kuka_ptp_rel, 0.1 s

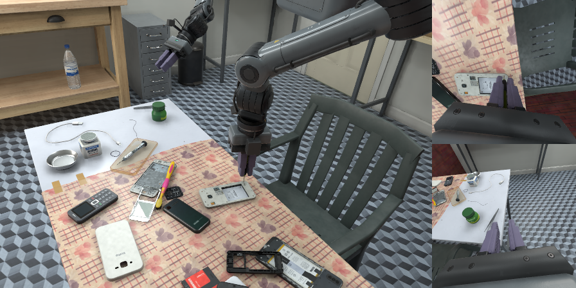R joints 56 78 -106 126 16 -31 -111, 455 -264 120, 77 28 -57, 35 -94 0, 22. L joints 91 54 -124 108 -58 -9 -143, 410 315 50, 0 1 -100, -97 25 0, 10. Torso joints 408. Base. Camera 782 882 579, -37 -74 -56, -91 41 5

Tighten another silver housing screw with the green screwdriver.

L: PTP_REL {A1 0.21, A2 -0.16, A3 -0.07, A4 -0.18, A5 -0.34, A6 0.46, A7 -1.94}
L: GRIP(0.0)
